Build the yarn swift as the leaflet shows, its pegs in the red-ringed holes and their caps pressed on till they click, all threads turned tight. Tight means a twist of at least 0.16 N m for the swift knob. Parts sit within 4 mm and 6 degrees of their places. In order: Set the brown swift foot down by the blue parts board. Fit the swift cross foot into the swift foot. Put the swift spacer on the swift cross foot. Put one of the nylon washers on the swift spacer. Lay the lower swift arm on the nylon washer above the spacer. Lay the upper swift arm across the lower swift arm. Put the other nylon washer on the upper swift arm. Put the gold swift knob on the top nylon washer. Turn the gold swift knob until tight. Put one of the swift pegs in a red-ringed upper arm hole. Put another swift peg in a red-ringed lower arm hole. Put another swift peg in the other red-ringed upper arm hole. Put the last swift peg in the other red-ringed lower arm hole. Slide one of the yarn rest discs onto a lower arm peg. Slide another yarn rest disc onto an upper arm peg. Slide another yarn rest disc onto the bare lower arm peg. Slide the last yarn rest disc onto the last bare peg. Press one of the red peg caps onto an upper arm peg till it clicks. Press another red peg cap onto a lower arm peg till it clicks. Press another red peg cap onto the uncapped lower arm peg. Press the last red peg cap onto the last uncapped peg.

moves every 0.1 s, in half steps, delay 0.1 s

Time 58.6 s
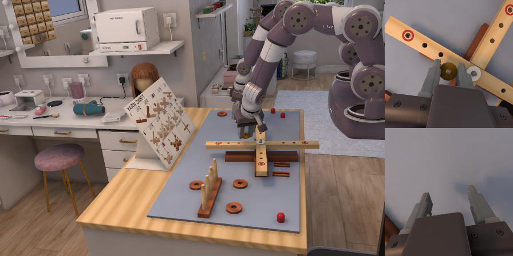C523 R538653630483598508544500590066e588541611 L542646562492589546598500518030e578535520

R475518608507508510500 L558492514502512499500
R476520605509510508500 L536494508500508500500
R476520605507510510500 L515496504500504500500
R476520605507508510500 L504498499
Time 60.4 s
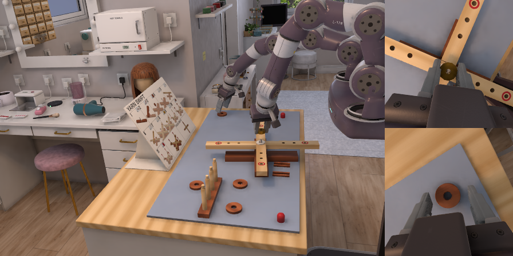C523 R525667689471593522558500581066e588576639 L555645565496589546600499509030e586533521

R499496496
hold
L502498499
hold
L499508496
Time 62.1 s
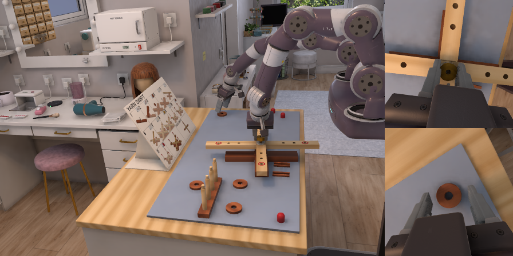C523 R524666688470593522558500581066e587576639 L555652564512588545597499477029e577540522

hold
hold
L500498497
hold
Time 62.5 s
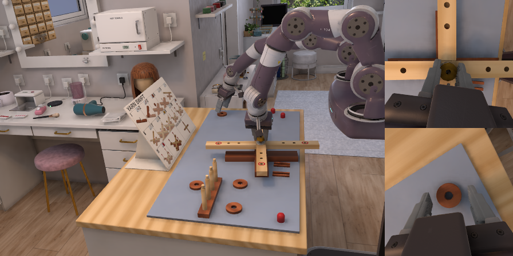C523 R524666688470593522558500581066e587576639 L555652564516588544595499468029e576540522

hold
hold
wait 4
L500498497500500500515
hold
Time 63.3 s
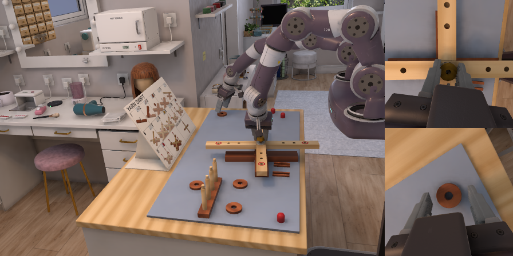C523 R524666688470593522558500581066e587575639 L555652564516588544595499468029e576540522

hold
hold
hold
L503500498497500502500
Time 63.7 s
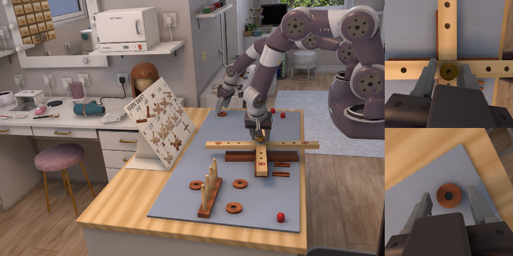C523 R524666688470593522558500581066e587575639 L555652564516588544595499468044e576540522

L503504498491500504500
L500504497484500505500
L499502496475500506500
L499500496470500510500
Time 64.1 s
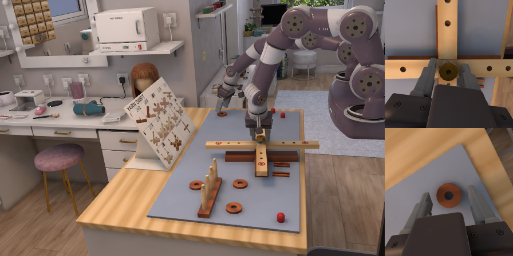C523 R524666688470593522558500581066e587575639 L555653564513592536595499468044e577539524

L499500496467500512500
L502498496467500512500
L502498496468500511500
L499498496474500509500
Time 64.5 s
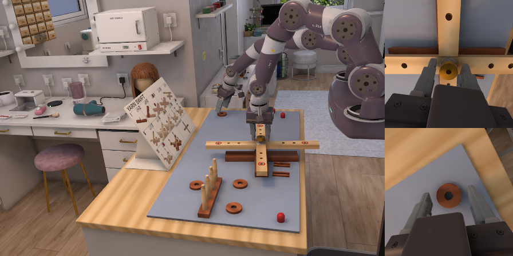C523 R524667688470593522558500581066e587575639 L555653563505599512595499468044e578535533

L499498496480500507500
L501498494488472504500
L502500496494428502500
L500500497497400500500
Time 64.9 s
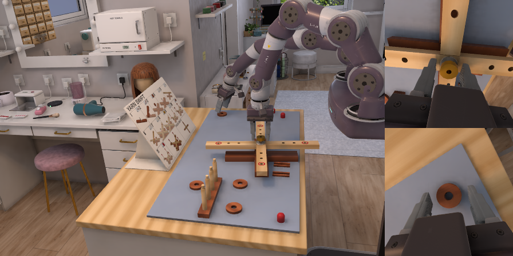C523 R524667688470593522558500581066e587575639 L555652563501600500599499483044e580534539

L500498497500392500500
L500498497500392500500
L502498499500392500500
L502498499500392500500
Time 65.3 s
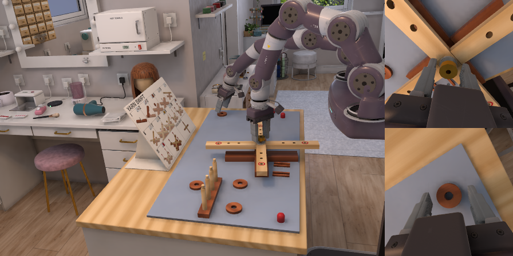C523 R524666688470593522558500581066e587575639 L555653563501600499580500560044e579535539

L502498499500394500500
L500498497500392500500
L500498497500392500500
L503498498500394500500
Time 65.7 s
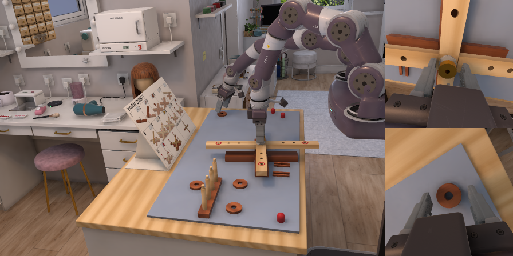C523 R524667688470593522558500581066e587575639 L555652563502600499512501599044e579535539

L503500498500392500500
L502500499500392500500
L500498497500394500500
L500498497498394501500
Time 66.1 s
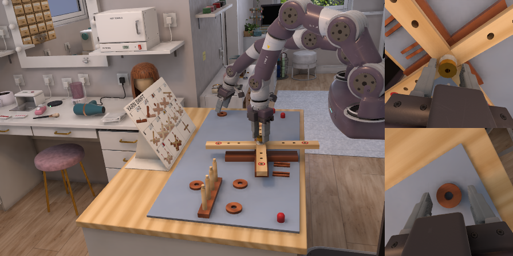C523 R524666688470593522558500581066e587575639 L555653563502600500436502577044e579535539

L500498497498394501500
L502498499501394502500
L502498499501394502500
L502498496500420500500
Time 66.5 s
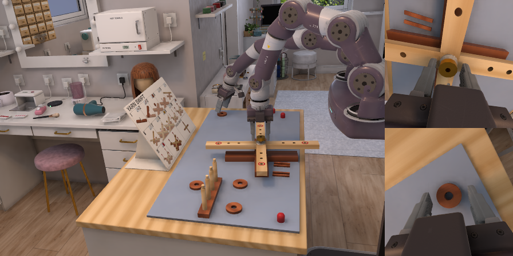C523 R524667688470593522558500581066e587575639 L555653563501600500400501506044e579535539

L502498496500464500500
hold
L502500499500502500460
L502500499500502500460
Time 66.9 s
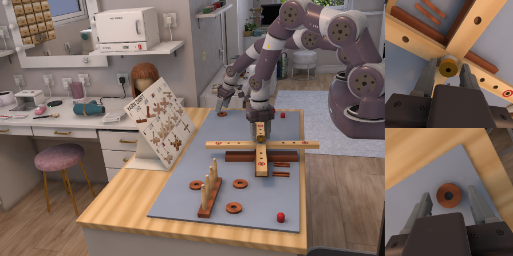C523 R524666688470593522558500581066e587575639 L555652563501600500402501480044e579534539

L502498499500500500460
L500498497500500500490
L500498497500500500490
L500498497500526500490
L500498497500568500500
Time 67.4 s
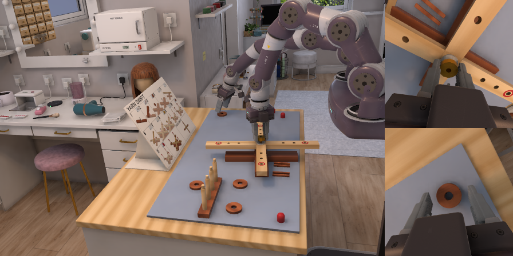C523 R524667688470593522558500581066e587575639 L555653563502600500402502480031e579535539

L500498497501594502500
L500498497501600502500
L500498497500600500500
L500498497500602500500
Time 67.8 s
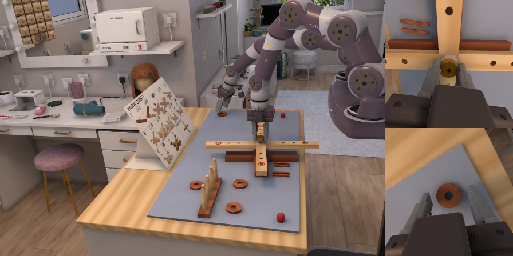C523 R524666688470593522558500581066e587575639 L555653563501600500409501541031e579535539

L500498497501602502500
L500498497501600502500
L499498498500600500500
L500498500502602499500
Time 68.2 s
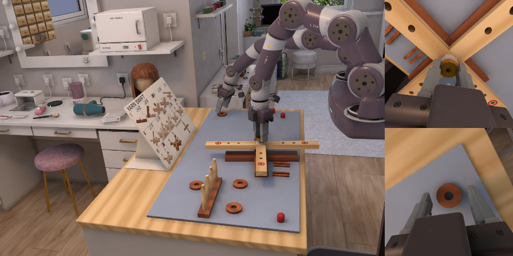C523 R524666688470593522558500581066e587575639 L555653563501600499463501593031e579535539

L500498500503602500500
L500498500501600502500
L500498500501600502500
L500498500503602500500
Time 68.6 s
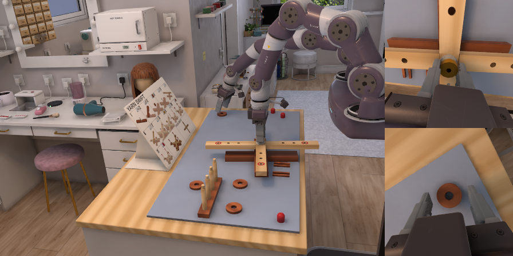C523 R524666688470593522558500581066e587576639 L555653562501600499538500593031e579535539

L500498500502602499500
L501498502500602500500
L501498502501600502500
L503500500503600500500
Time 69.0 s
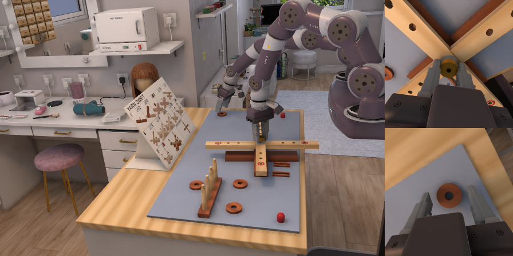C523 R524666688470593522558500581066e587575639 L555653562501600499592499540031e579535539

L502498499502602499500
L502498499500602500500
L502498499500600500500
L504498499500600500500
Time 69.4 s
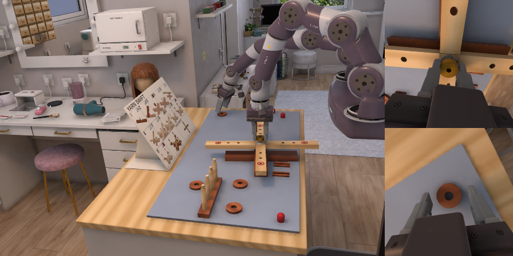C523 R524667688471593522558500581066e587575639 L554653563501600500594499465031e580535539

L504498499500602500500
L503498498500602500500
L503500498502602499500
L503500498500602497500
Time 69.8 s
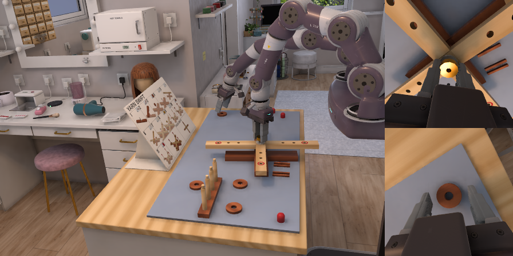C523 R524667688470593522558500581066e587575639 L554653563500600500543500410031e580535539

L503500498500600500500
L504500495500600500500
L504500495500574500500
L504500495500534500500
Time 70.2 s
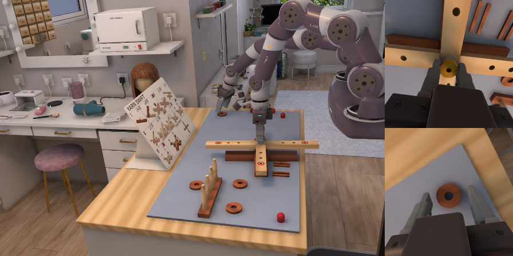C523 R524667689470593522558500581066e587575639 L554653563501600500468500405031e580535539

hold
hold
L500498497500500500500
hold
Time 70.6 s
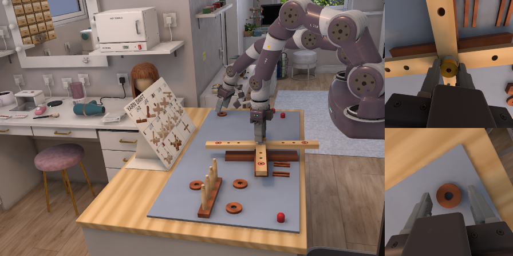C523 R524667689470593522558500581066e587575639 L554653563501600500454500411031e580535539

hold
hold
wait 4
L502498499500500500513
hold
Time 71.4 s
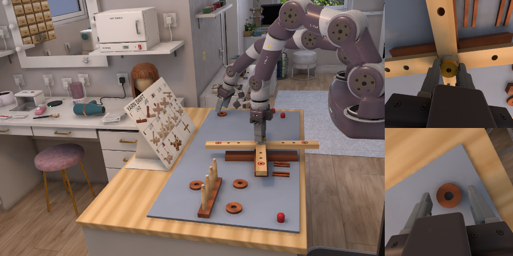C523 R524667688470593522558500581066e587575639 L554653563501600500454500411032e580535539

L500498497500498500500
L502500496500466500500
L504500495500422500500
L504498495500398500500
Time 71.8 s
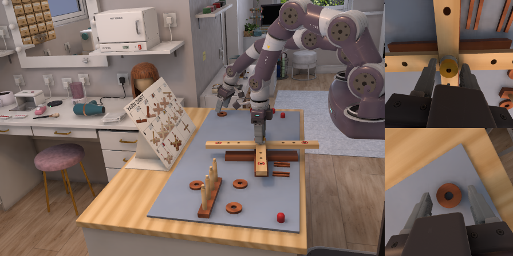C523 R524667688470593522558500581066e587575639 L554653563501600500471500404044e579535539

L502498496500392500500
L502498499500392500500
L502498499500392500500
L500498497500392500500
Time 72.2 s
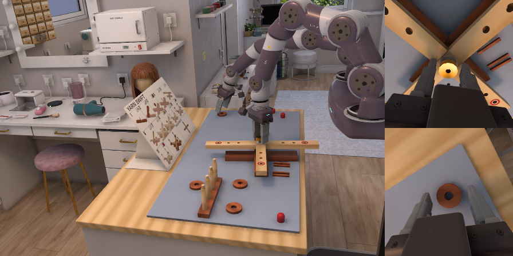C523 R524666688470593522558500581066e587575639 L555653563501600500550499413044e579535539

L500498497498392501500
L500498497498392501500
L502498499500392500500
L503498498500392500500
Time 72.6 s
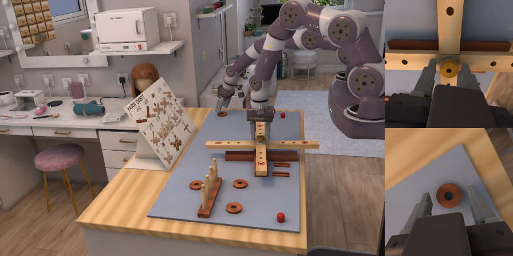C523 R524667688470593522558500581066e587575639 L554653563501600499598499478044e580535539

L502498496500392500500
L500500497500392500500
L502500499500392500500
L502498499500392500500
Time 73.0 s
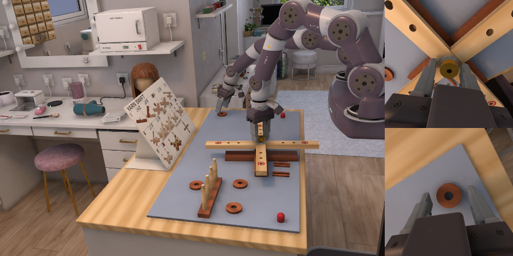C523 R524666688470593522558500581066e587575639 L554653563501600499582500557044e580535539

L502498499500392500500
L500498497500392500500
L502498496500392500500
L503498498500392500500
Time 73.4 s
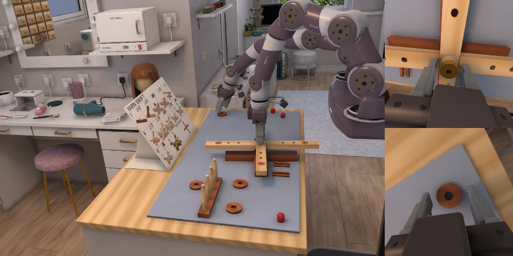C523 R524667688470593522558500581066e587575639 L554653563501600499514501599044e579535539

L502498499500394500500
L502498499500392500500
L500498497500392500500
L500498497500392500500
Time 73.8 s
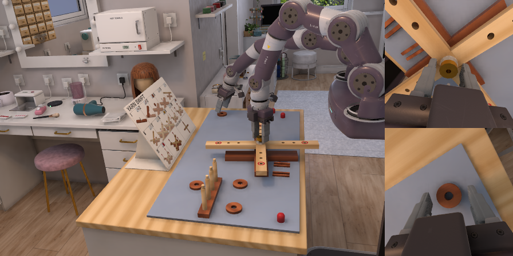C523 R524667688470593522558500581066e587575639 L555653563502600499437502578044e579535539

L500498497500392500500
L503500498498392501500
L503500498498394501500
L502498499501392502500
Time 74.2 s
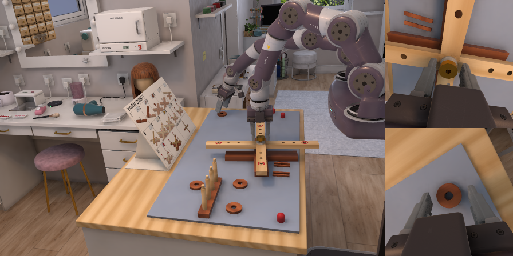C523 R524666688470593522558500581066e587575639 L555653563502600499400502507044e579535539

L500498497501394502500
L500498497500426500500
L500498497500468500500
hold
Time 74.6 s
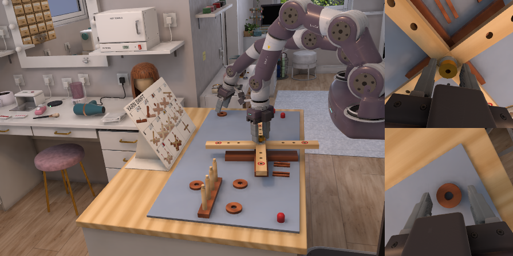C523 R524666688470593522558500581066e587575639 L555653563501600500416501446044e579535539

L502498499500500500460
L502498499500502500460
L503498498500502500468
hold
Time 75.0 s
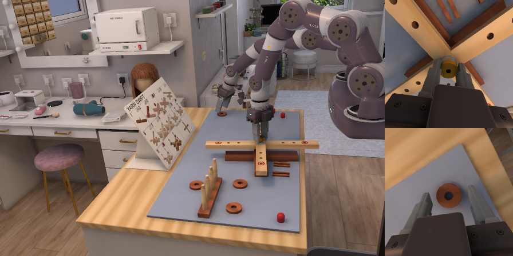C523 R524667688470593522558500581066e587575639 L555653563501600500416501445029e579535539

hold
L502498496500532500500
L502498496500578500500
L500498497500602500500
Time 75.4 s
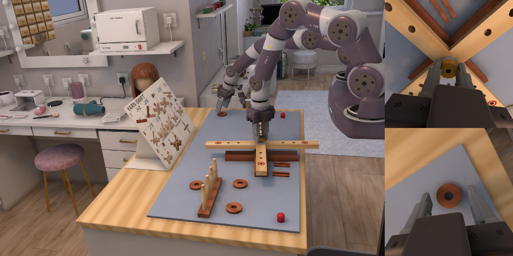C523 R524667688470593522558500581066e587575639 L555653563501600500408501462029e580535539

L500498497500606500500
L500500497500608500500
L500500497500610500500
L500500497500608500500
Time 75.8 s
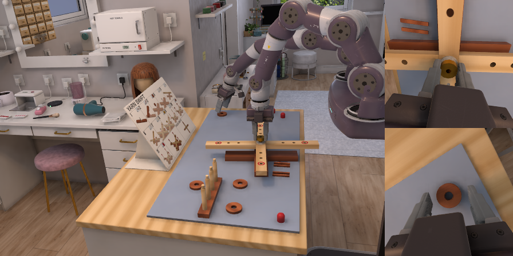C523 R524666688470593522558500581066e587575639 L555653563501600500409501541029e580535539

L500500497500608500500
L500500497500610500500
L500500497500610500500
L500500497500608500500
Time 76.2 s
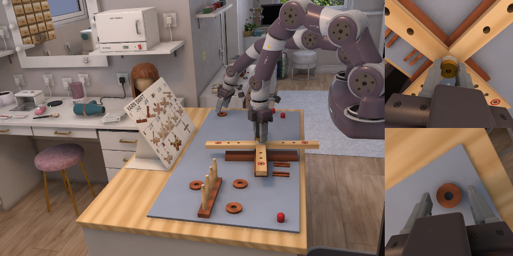C523 R524666688470593522558500581066e587575639 L555653563501600500468501595029e579535539

L502500496500608500500
L502500496500608500500
L500500497500608500500
L500500497502608499500
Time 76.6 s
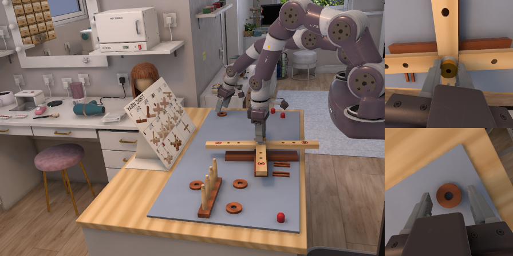C523 R524667689470593522558500581066e587575639 L555653563501600499548500588029e580535539

L500500497502608499500
L502500496500608500500
L502500496500608500500
L502500496500610500500
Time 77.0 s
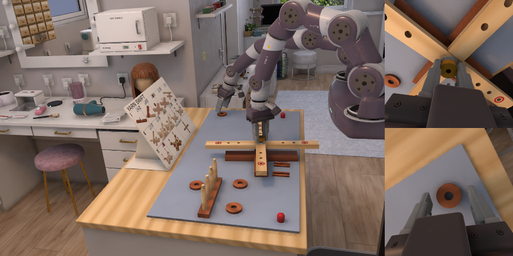C523 R524667688470593522558500581066e587575639 L555653563501600499597499525029e580535539

L502500496500608500500
L502500496500608500500
L500500497500610500500
L500500497500608500500
